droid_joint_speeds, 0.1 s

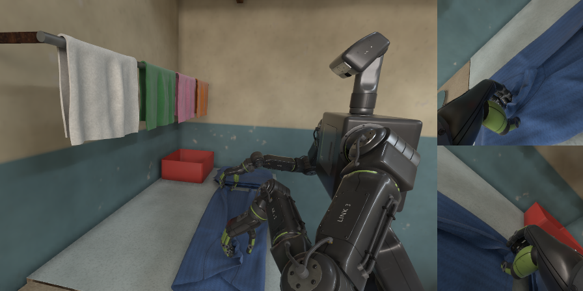R joints 1 47 -11 114 -155 53 -153, 482 -317 31, 24 1 -97, 97 5 24, 31, tips 15 24 125, 21 71 125, 4 70 125, -13 69 122, -28 72 109. L joints 38 49 -71 137 20 -93 80, 339 151 34, -9 0 -100, -99 -5 9, 38, tips 16 -20 125, 21 -73 125, 4 -73 125, -13 -72 122, -28 -74 109. Torso joints 465. Base. Camera 273 746 487, 24 -95 -21, -97 -25 4

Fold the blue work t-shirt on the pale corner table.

[0.10, 0.04, -0.07, 0.01, 0.09, 0.19, -0.02, 0.68, 0.000, 0.000, 0.000, 0.000, 0.000, 0.000, 0.000, 0.000, 0.000, 0.000, 0.000, 0.000, 0.000, 0.000, 0.000, 0.01, 0.01, 0.06, -0.03, 0.17, 0.03, -0.02, 0.62, 0.000, 0.000, 0.000, 0.000, 0.000, 0.000, 0.000, 0.000, 0.000, 0.000, 0.000, 0.000, 0.000, 0.000, 0.000, 0.000, 0.000, 0.000, 0.00]
